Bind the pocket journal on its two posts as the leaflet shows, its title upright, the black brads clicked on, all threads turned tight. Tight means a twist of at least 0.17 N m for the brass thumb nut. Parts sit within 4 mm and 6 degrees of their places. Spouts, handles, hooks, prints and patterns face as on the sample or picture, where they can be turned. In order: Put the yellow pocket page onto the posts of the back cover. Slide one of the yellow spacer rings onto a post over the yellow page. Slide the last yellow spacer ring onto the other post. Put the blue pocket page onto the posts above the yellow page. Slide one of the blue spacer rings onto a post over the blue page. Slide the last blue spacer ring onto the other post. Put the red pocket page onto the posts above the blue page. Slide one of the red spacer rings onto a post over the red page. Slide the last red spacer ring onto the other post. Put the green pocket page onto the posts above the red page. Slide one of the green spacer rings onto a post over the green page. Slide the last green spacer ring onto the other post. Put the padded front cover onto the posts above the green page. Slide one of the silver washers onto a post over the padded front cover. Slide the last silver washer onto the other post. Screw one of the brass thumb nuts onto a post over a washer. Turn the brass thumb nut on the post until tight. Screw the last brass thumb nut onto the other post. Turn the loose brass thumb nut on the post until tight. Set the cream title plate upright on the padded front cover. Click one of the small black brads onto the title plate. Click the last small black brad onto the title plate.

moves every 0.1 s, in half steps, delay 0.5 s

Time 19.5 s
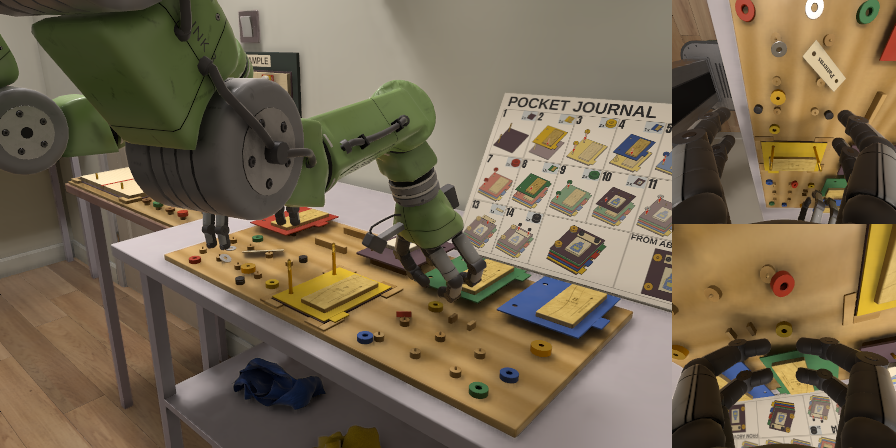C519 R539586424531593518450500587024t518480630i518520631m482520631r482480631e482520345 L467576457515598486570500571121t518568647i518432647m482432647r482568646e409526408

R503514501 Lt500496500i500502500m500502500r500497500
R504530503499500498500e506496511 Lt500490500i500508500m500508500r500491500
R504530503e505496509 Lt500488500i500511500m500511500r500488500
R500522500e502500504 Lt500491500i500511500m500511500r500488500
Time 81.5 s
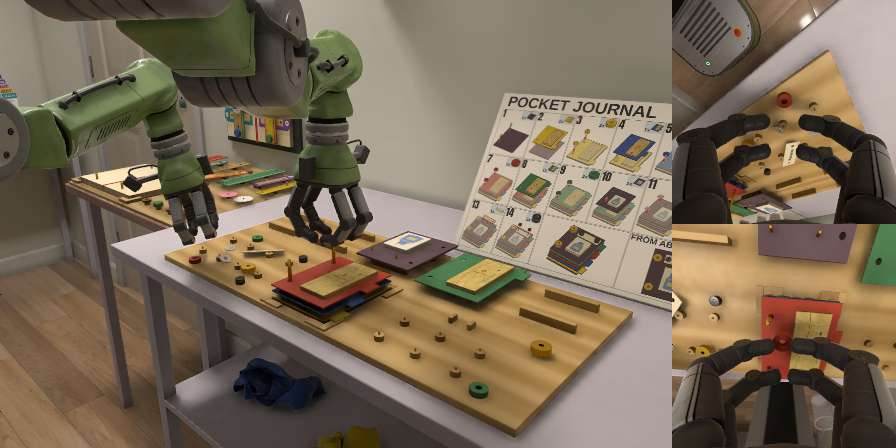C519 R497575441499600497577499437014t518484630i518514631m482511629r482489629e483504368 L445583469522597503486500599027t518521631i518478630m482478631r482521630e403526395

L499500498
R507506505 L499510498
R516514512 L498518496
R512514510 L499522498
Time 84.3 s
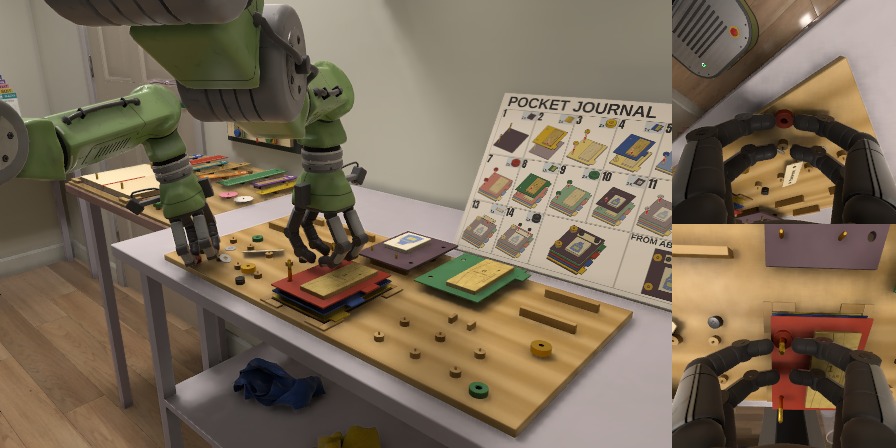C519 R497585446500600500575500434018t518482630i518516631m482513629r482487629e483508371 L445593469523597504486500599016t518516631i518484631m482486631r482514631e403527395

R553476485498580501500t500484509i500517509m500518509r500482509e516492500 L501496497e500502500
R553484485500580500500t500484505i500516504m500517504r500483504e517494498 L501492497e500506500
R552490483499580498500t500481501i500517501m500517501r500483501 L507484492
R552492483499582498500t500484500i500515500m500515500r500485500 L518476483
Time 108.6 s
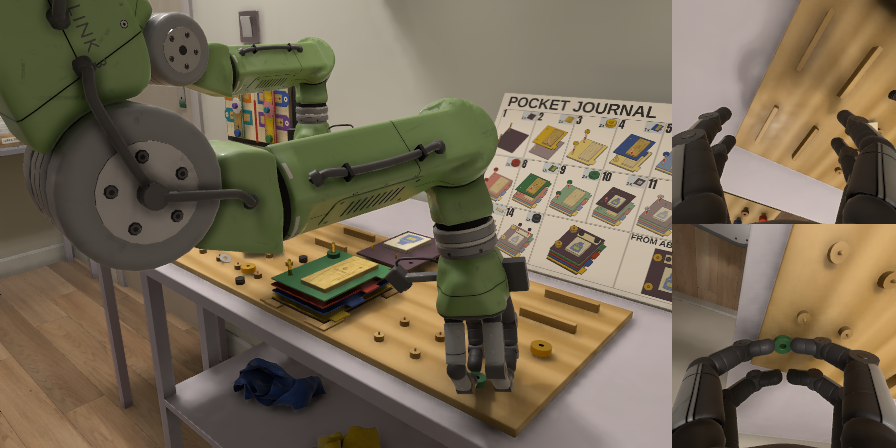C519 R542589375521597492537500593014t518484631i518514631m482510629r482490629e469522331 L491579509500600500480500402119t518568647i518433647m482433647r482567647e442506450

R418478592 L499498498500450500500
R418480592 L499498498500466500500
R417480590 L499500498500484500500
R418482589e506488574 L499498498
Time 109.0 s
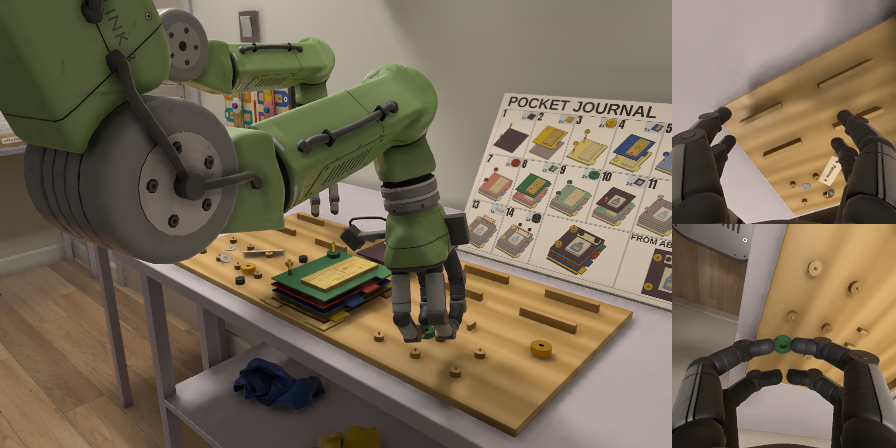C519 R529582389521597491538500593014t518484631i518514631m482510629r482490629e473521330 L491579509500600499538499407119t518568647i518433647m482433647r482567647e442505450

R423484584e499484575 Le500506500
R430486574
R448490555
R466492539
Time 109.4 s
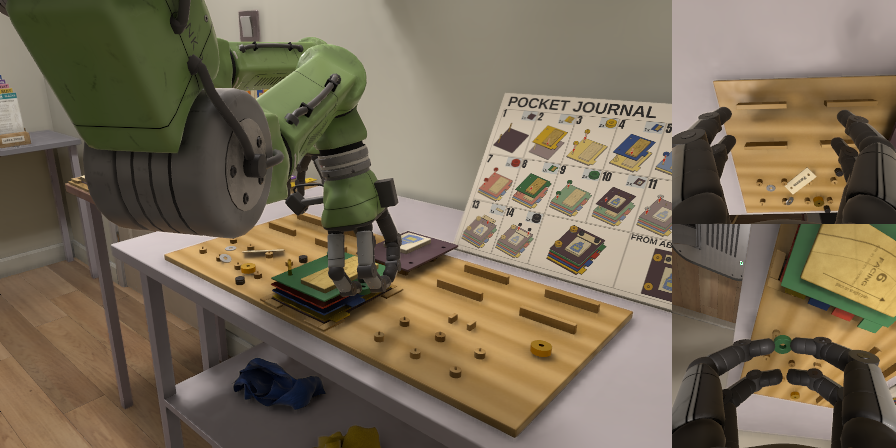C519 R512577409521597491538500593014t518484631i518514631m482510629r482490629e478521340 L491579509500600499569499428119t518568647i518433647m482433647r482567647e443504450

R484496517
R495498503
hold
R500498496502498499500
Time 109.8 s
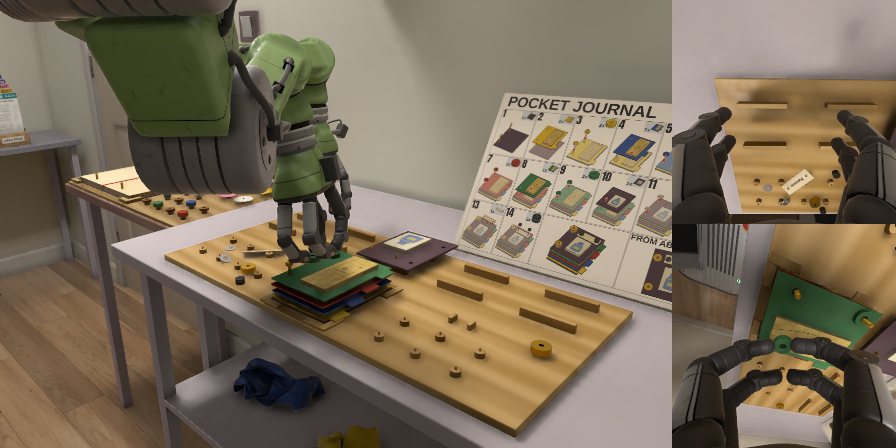C519 R495574426521597491538500593014t518484631i518514631m482510629r482490629e478519355 L491579509500600499571499429119t518568647i518433647m482433647r482567647e442505450

R501498497
hold
hold
hold
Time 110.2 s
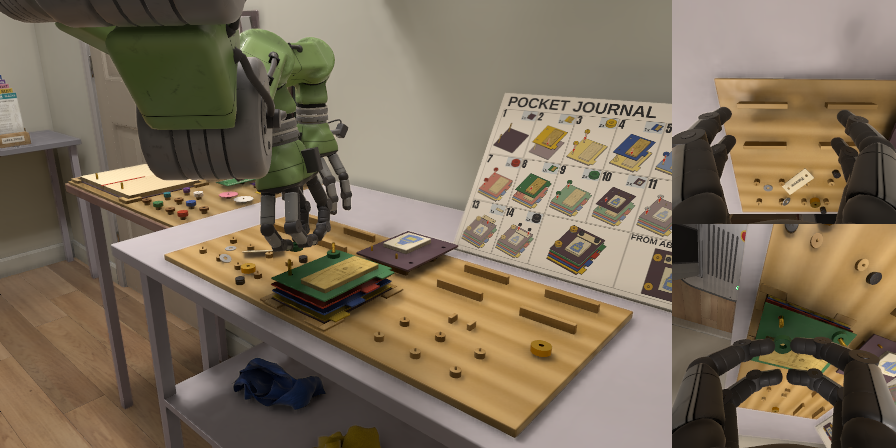C519 R491573432521597491538500593014t518484631i518514631m482510629r482490629e477518360 L491579509500600499571499429119t518568647i518433647m482433647r482567647e442505450

hold
L498496496
hold
hold
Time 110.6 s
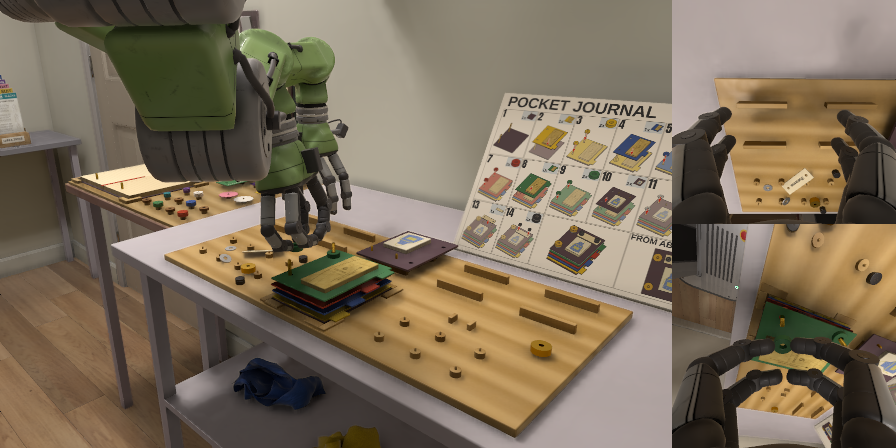C519 R491573432521597492537500593014t518484631i518514631m482510629r482490629e477518359 L491579509500600499571499429119t518568647i518433647m482433647r482567647e442505450

hold
R493504499
R488508502500502500500
R486510503
R487510500
R490510498
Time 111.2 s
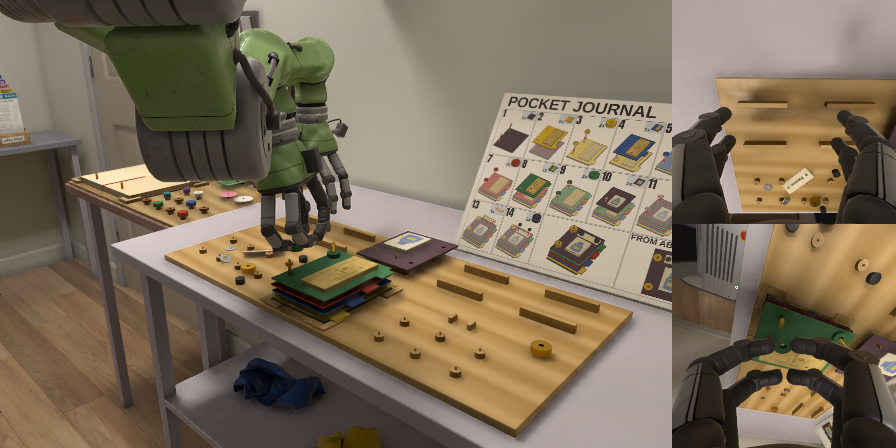C519 R491573432521597492537499593014t518484631i518514631m482510629r482490629e477518359 L491579509500600499571499429119t518568647i518433647m482433647r482567647e442505450

R497508499
R501508497
R501508497
R501508497
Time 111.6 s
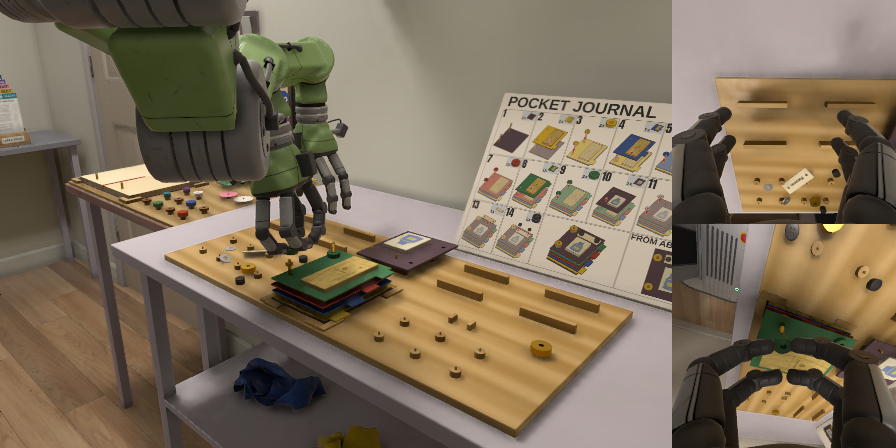C519 R489575432521597492538500593014t518484631i518514631m482510629r482490629e477518360 L491579509500600499571499429119t518568647i518433647m482433647r482567647e442505450

R501510497
R498516496
R498520496
R501520497
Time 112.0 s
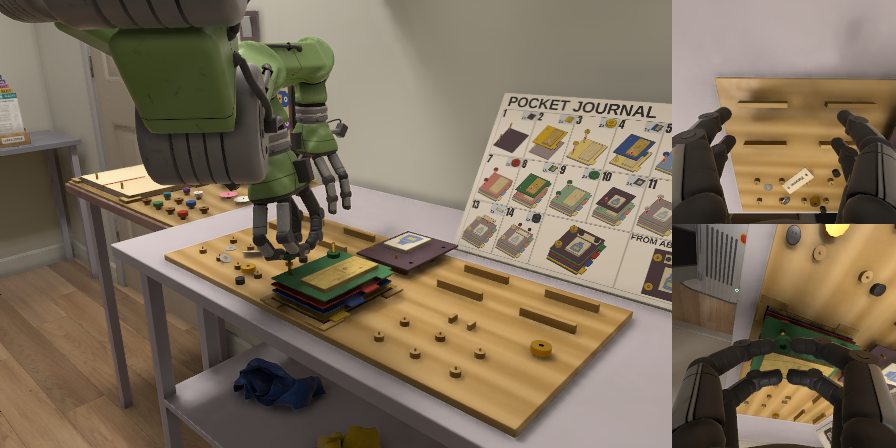C519 R488577433521597492538500593014t518484631i518514631m482510629r482490629e477519360 L491579509500600499571499429119t518568647i518433647m482433647r482567647e442505450

R501514497
R499508498
R499502498
hold
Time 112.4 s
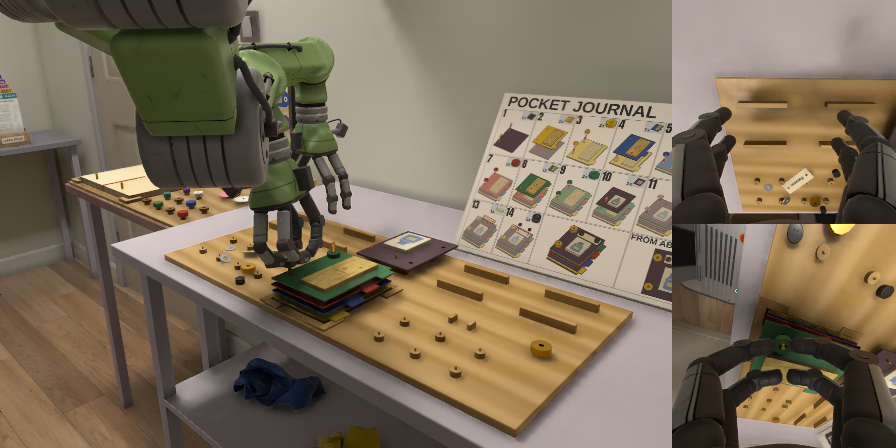C519 R488580432521597492538500593014t518484631i518514631m482510629r482490629e477520360 L491579509500600499571499429119t518568647i518433647m482433647r482567647e442505450

Rt500503499i500495497m500499500r500501500
hold
hold
hold
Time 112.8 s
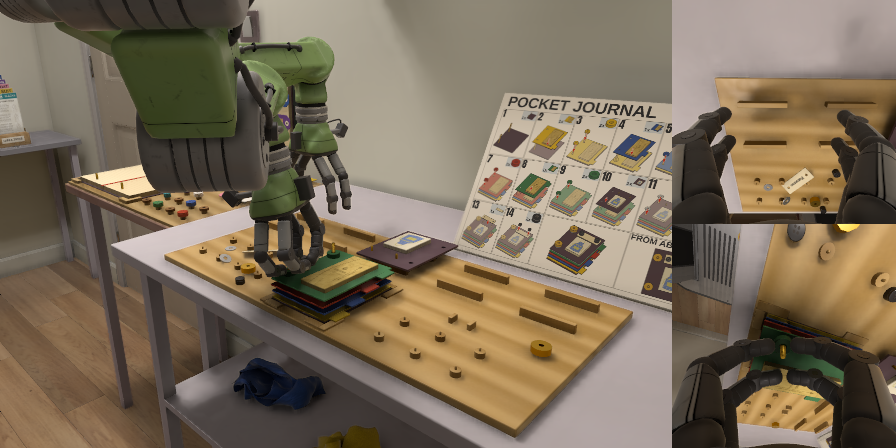C519 R488583433521597492538500593014t518484631i518514631m482510629r482490629e477520360 L491579509500600499571499429119t518568647i518433647m482433647r482567647e442505450

R500498496
hold
hold
hold
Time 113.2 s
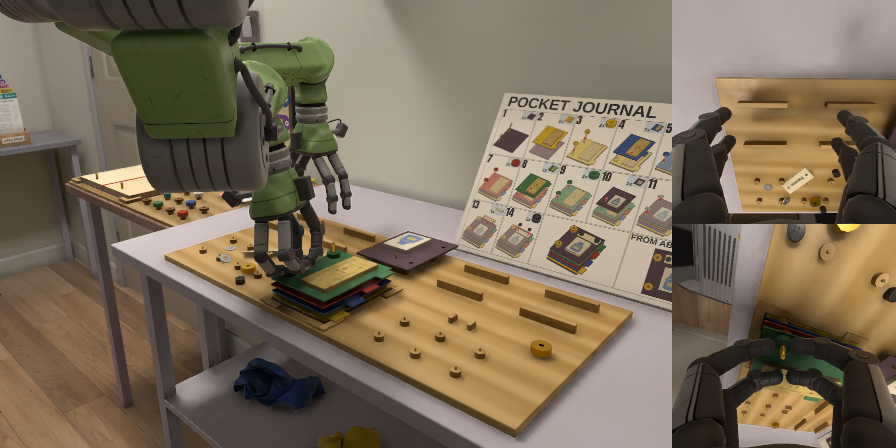C519 R488583433521597492538500593014t518484631i518514631m482509629r482491629e477520360 L491579509500600499571499429119t518568647i518433647m482433647r482567647e442505450

Rt500505497i500492497m500497499r500503499
Rt500508496i500489495m500494497r500506497e501502502 Le504488503
hold
Rt500504498i500494497m500498499r500502499e501502502 L504498491e504484500
Rt500500499i500499499m500501500r500499500e501504502 L516498480e511488494
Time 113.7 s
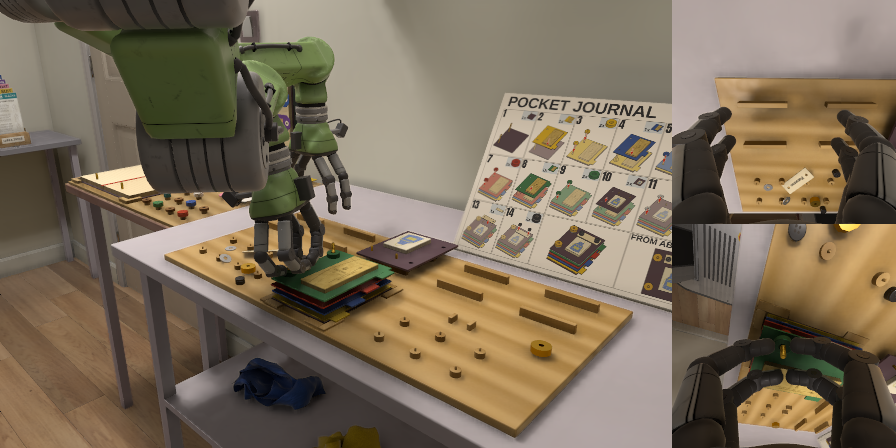C519 R488583432521597492538500593014t518484631i518514631m482509629r482491629e477521360 L491579509500600499571499429119t518568647i518433647m482433647r482567647e442505450

R501496497t500499500i500501500m500502501r500498501 L533498464
R501496497t500498500i500502500m500503501r500497501 L552500445
R504492495501498502500t500497500i500503500m500503500r500497500 L569498429
R512486489501492502500t500493499i500507499m500511501r500488501 L581498418
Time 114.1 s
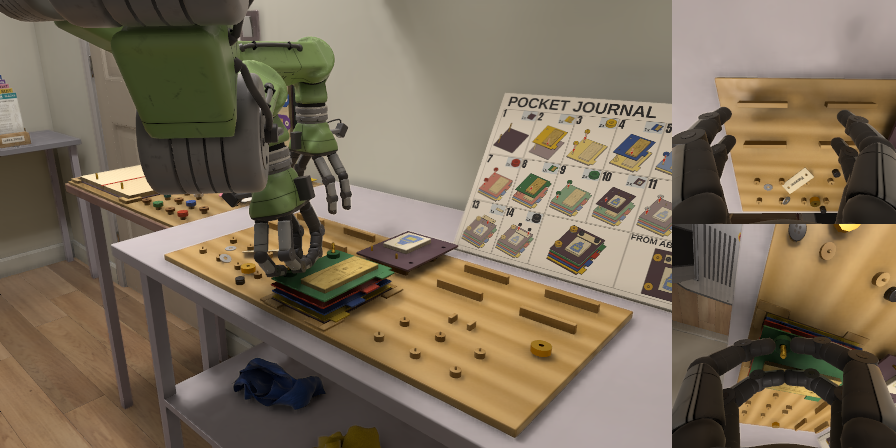C519 R488583432521597492538500593013t518484631i518514631m482506628r482494628e477521360 L491579509500600499571499429119t518568647i518433647m482433647r482567647e442504450

R527482479501484502500t500493500i500509500m500514502r500486502 L587498413
R550484466499472503500i500507500r500488502 L590498409
R569490456499460503500t500499500 L586496411
R584496446500450504500 L579496419
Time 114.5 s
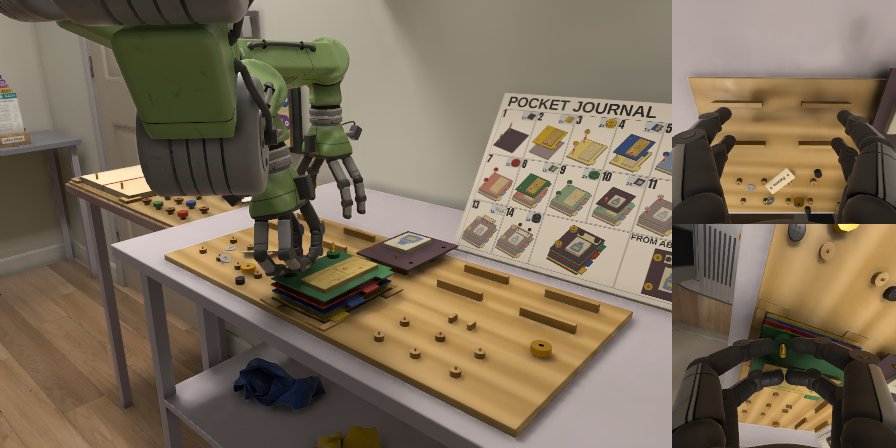C519 R488583432521597492538500593016t518483631i518515631m482509628r482491629e477521360 L499579501500600499571499429119t518568647i518433647m482433647r482567647e445502447

R590500440500446504500 L567498430
R593504441500444504500m500501500 L550498449e535488486
R593506441499442503500 L530498468
R593508441499442503500 L511498487
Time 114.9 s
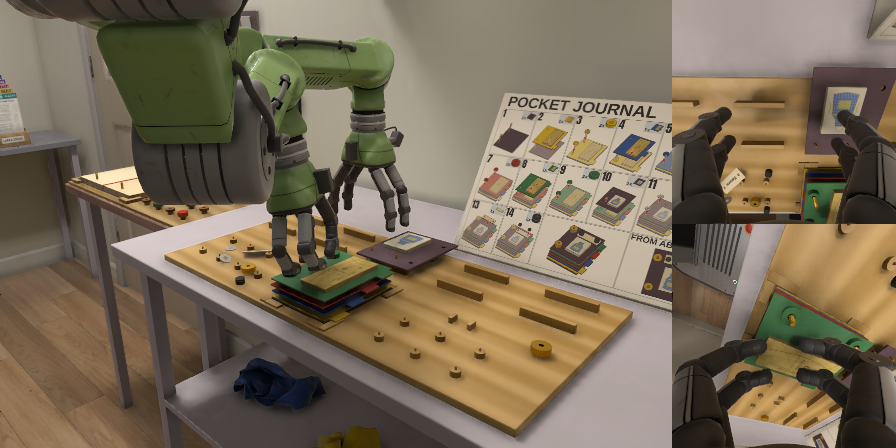C519 R496580427520598495523500597031t518476631i518523631m482522630r482478630e478522355 L518579482500600500571500429119t518568647i518433647m482433647r482567647e454500441

R593508441497444504500
R593510441496444502500 L496498500
R594510443496444502500
R594512443496442502500
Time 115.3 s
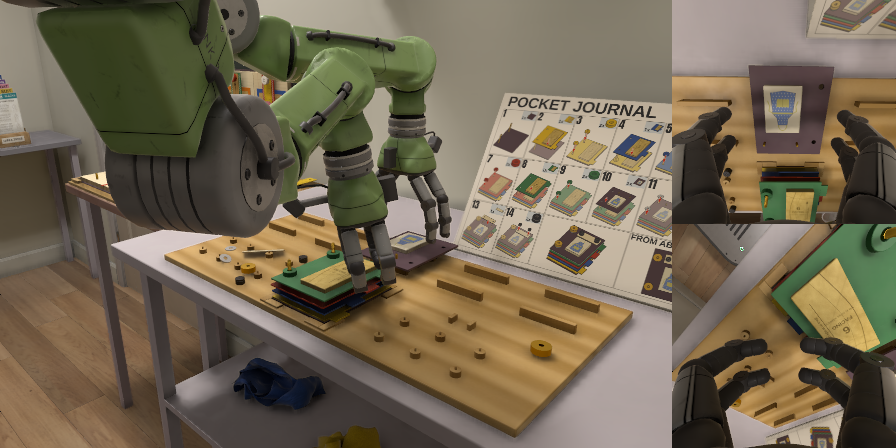C519 R515580415516599503483500599032t518476631i518524631m482523630r482477631e479523342 L531579469500600500571500429119t518568647i518433647m482433647r482567647e464496436

R591512445495444503500
R582512449494450501500
R569508459496458500500
R549506469497470499500
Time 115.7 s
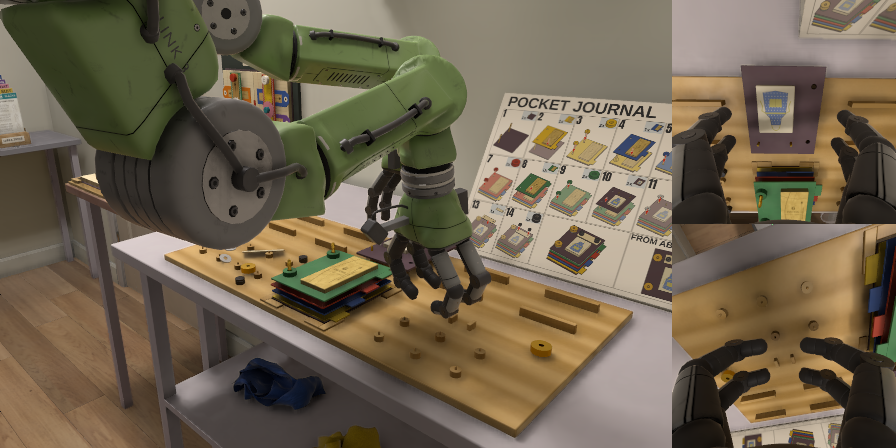C519 R535582403510599508444499583032t518476631i518524631m482524630r482477631e479523339 L532579468500600499571499429119t518568647i518433647m482433647r482567647e465496436

R530502479497480499500
R513500491
hold
hold
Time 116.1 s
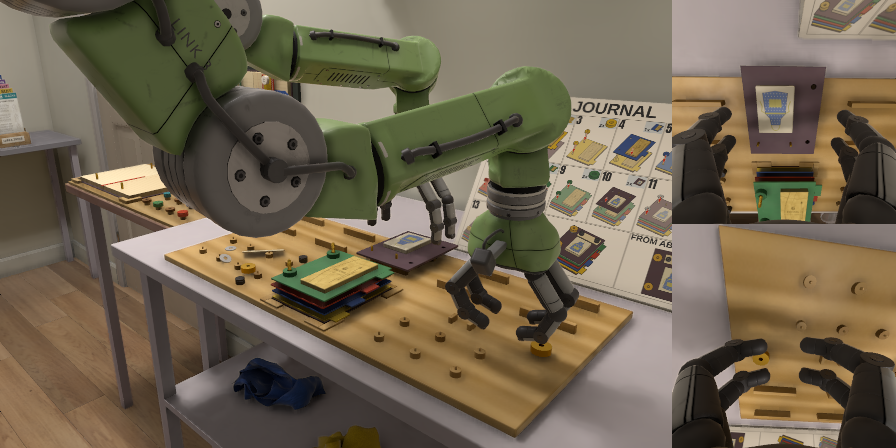C519 R554585392505600509417499556032t518476631i518524631m482524630r482477631e485522343 L532579468500600499571499429119t518568647i518433647m482433647r482567647e465496436

hold
hold
hold
R495498503 L496498500
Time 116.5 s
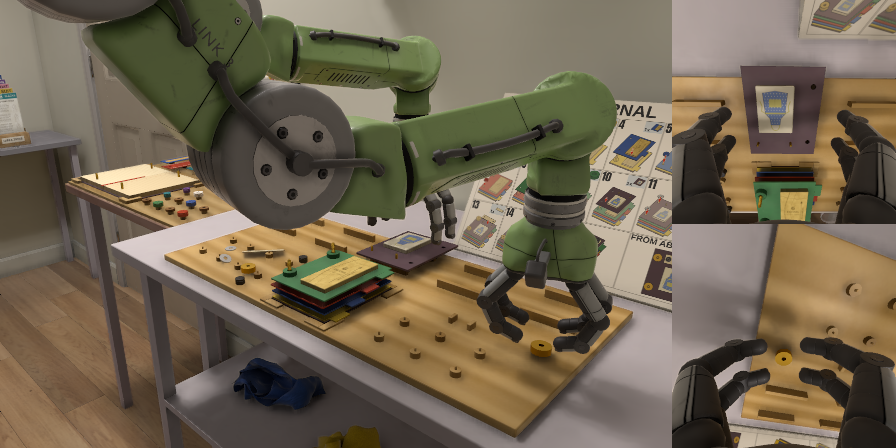C519 R560586388504600508411500545032t518476631i518524631m482524630r482477631e490521345 L532579468500600499571499429119t518568647i518433647m482433647r482567647e465496436

hold
Re506476503
hold
hold
Re504484503 L497512499500498500500e503500501
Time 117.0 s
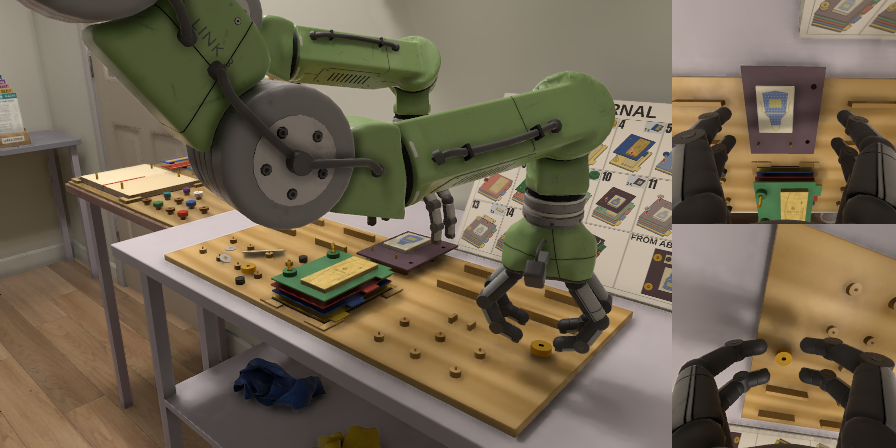C519 R560586389504600508411500546032t518476631i518524631m482524630r482477631e490521345 L532579468500600499571499429119t518568647i518433647m482433647r482567647e465496436

L496524500503498501500e509502504
L496528500
L495528498
L497524499
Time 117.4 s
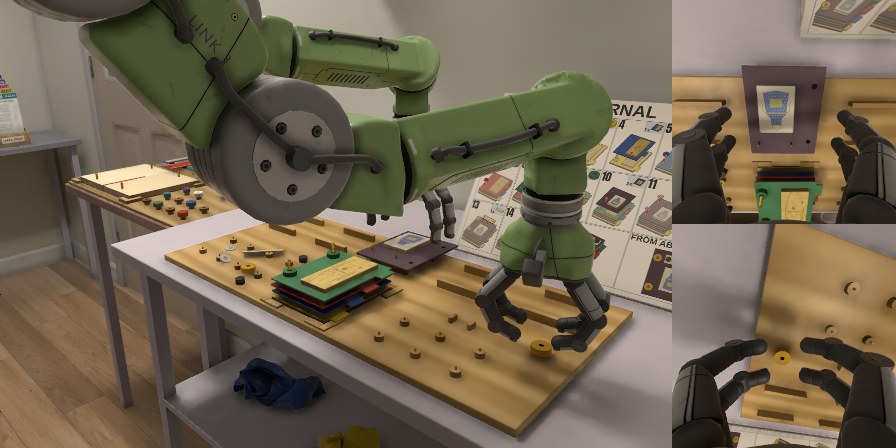C519 R560586389504600508411500546032t518476631i518524631m482524630r482477631e490520345 L532579469500600499571499429119t518568647i518433647m482433647r482567647e464496436

L497520499
L497518499
L497516499
hold
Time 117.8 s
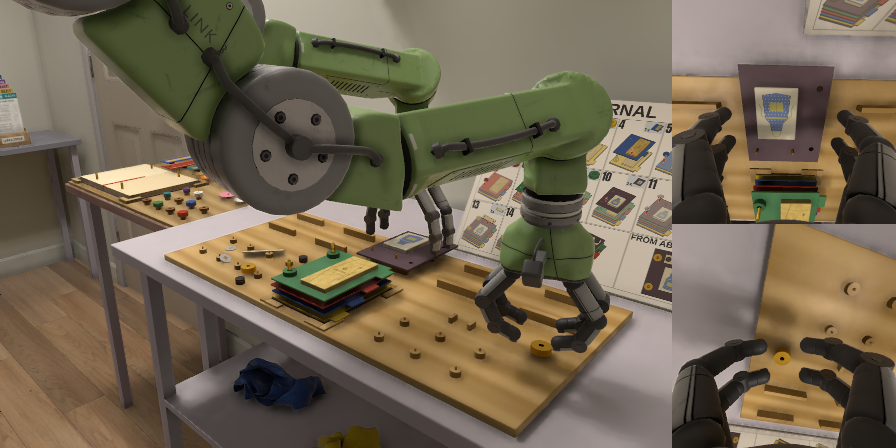C519 R560586389504600508411500546032t518476631i518524631m482524630r482477631e490518345 L531584469499600500571501430119t518568647i518433647m482433647r482567647e466496436

hold
hold
hold
R497498499500488500500 Lt500497500i500503500m500503500r500498500
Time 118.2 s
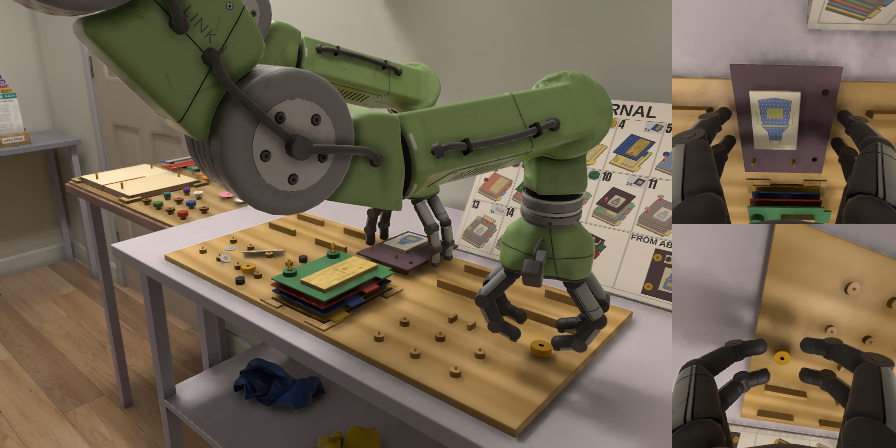C519 R560586389504600508411500546032t518476631i518524631m482524630r482477631e490518345 L531589469499600500571501430119t518568647i518433647m482433647r482567647e467496437

R499498498500472500500 Lt500494500i500505500m500505500r500496500
R500498500500454500500 Li500505500r500496500
R498500501500438500500 Li500505500m500504500r500496500
R498498501500426500500 Lt500498500i500505500m500504500r500496500
R499498498500418500500 Lt500499500i500499500m500504500r500496500
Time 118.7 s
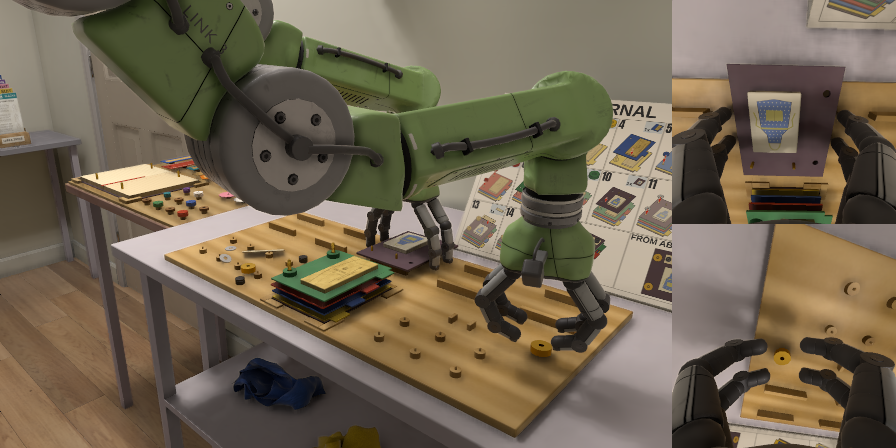C519 R559586389504600508411500546032t518476631i518524631m482524630r482477631e490518345 L531589469500600500571501430119t518568647i518433647m482433647r482567647e468495437

R499498498500414500500 Lt500500501i500502500m500502500r500498500
R500498500500412500500 Lt500497501i500508501m500507501r500493501
R498498501502412499500
R497498499502414499500
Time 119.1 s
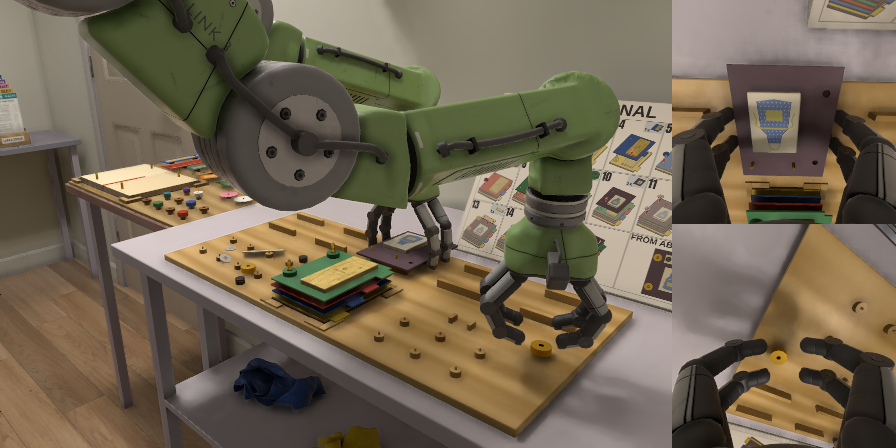C519 R560586389501600508401500516032t518476631i518524631m482524630r482477631e492518345 L531589469500600501571501430108t518562647i518438647m482438647r482562647e468495437

R498498501500414500500 L495494498
R498498501499412498500 L495488498
R498498501500412500500 L494476497500504500500i500506501
R497498499500414500500 L494464492500512500500
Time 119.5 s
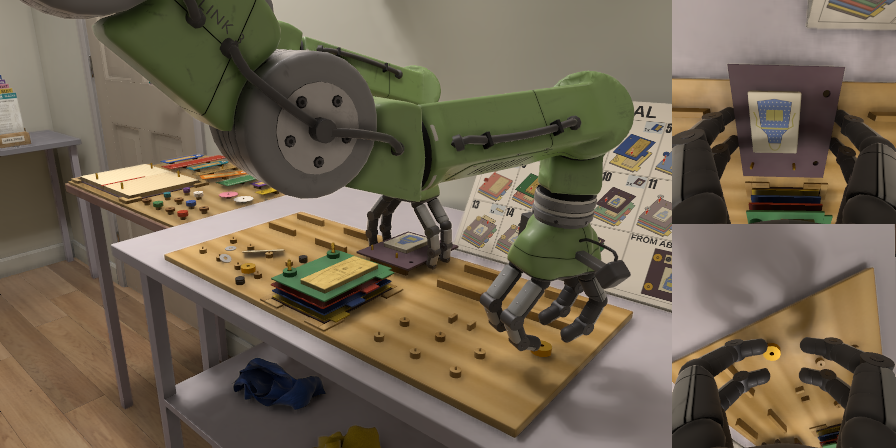C519 R560586389496600507410499456032t518476631i518524631m482524630r482477631e495516347 L532589469500600501571501430107t518562647i518440647m482440647r482562647e468495437

R497498499500414500500 L487458484500534500500
R496496500502414499500 L481456476500554500500
R498496501502412499500 L474460469500570500500
R497498499500414500500 L471468463498580501500
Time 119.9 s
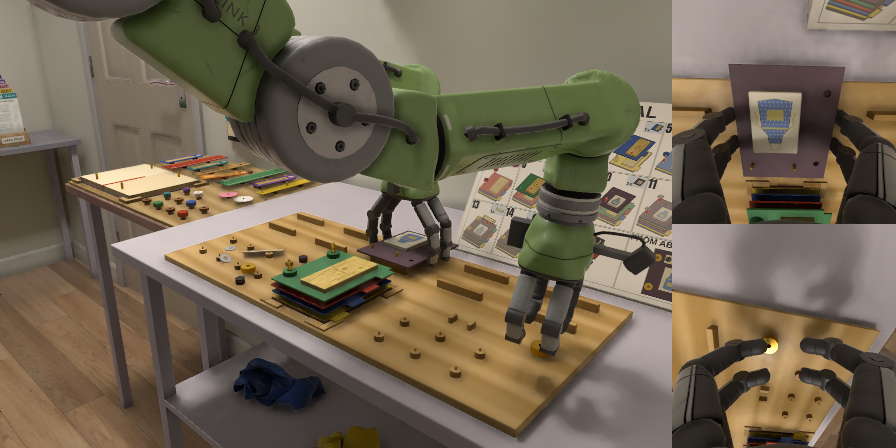C519 R560586389492600504455500411032t518476631i518524631m482524630r482477631e497514349 L531589469500600501571501430106t518562647i518440647m482440647r482561647e467496437

R498498501500420500500 L471478463498584501500
R498498501500430500500 L474484464498584501500
R498500501500446500500 L473488462500586500500
R497500499500464500500 L473490462500586500500
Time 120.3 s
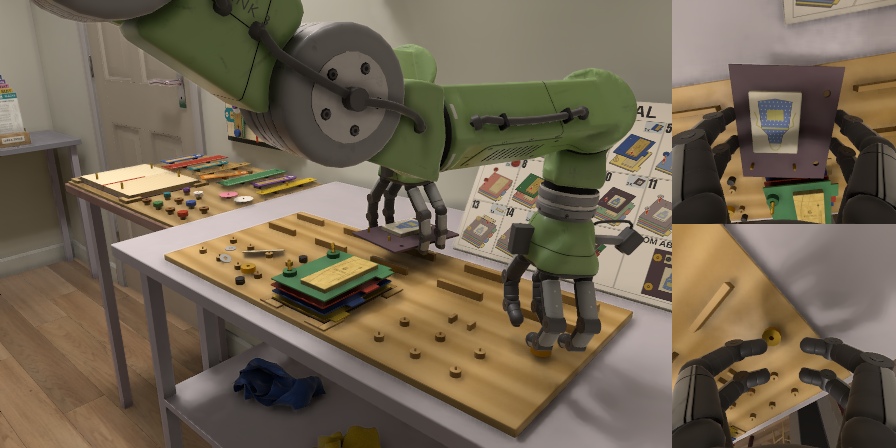C519 R560586389491600499516500401032t518476631i518524631m482524630r482477631e499511350 L529581466500600501553501415106t518562647i518440647m482440647r482561647e461500433

R497498499500482500500 L471492463501584502500
Re501488502 L472492465501584502500
R497498499 L473496462498584501500
L473498462498584501500
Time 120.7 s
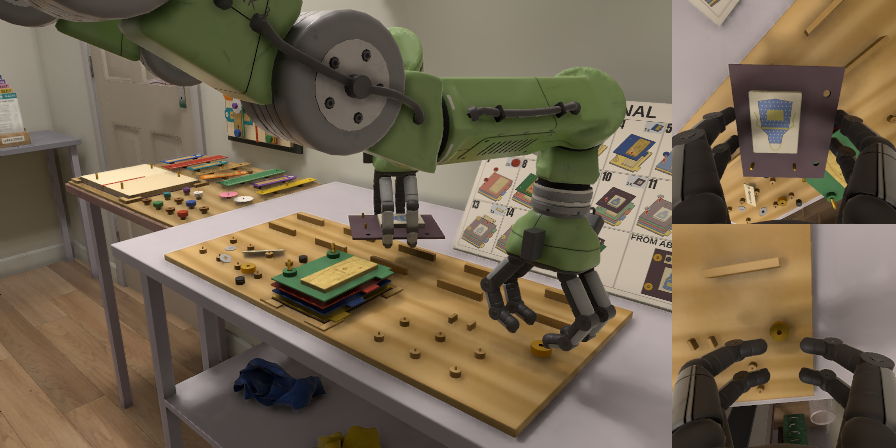C519 R560586389493600494568500427032t518476631i518524631m482524630r482477631e499510351 L524575458501600500496500400106t518562647i518440647m482440647r482561647e453505427

L471500463498584501500
L474498464500584500500e473520483
Re501494502 L472500465500584500500e475522484
L471502463501586502500e475520484
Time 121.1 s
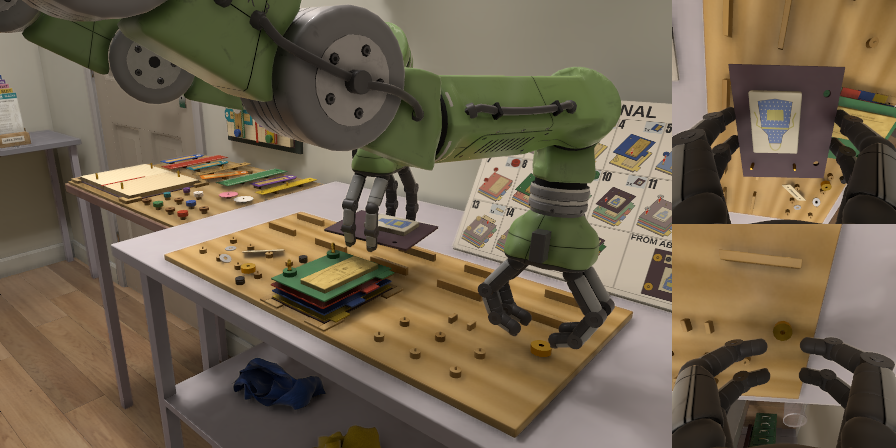C519 R560586389494600493580500439032t518476631i518524631m482524630r482477631e499509352 L519573450501600501438501422106t518562647i518440647m482440647r482561647e446509422

L473502462501586502500e475514484
L474502464498582501500e475512486
L475502466498576501500e477512487
L478502471500568500500
